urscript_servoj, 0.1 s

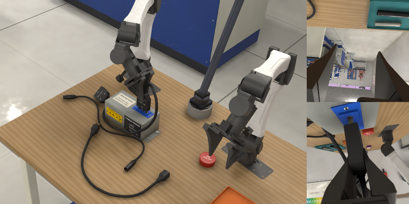R joints 32 -16 121 46 46 -53, 250 -72 146, -7 77 -64, -99 -11 -2, 18. L joints -15 -29 114 55 80 -17, 311 351 205, 66 0 -75, 7 100 6, 69. Camera 1180 922 1234, -55 -55 -63, -74 67 6
servoj([0.5609, -0.2786, 2.1118, 0.8112, 0.8101, -0.9282]) # right
rq_move(193) # right
servoj([-0.2685, -0.5127, 1.9881, 0.9585, 1.3937, -0.2907]) # left
rq_move(20) # left

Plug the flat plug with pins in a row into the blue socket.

servoj([0.5609, -0.2631, 2.1238, 0.7993, 0.8094, -0.9340]) # right
rq_move(227) # right
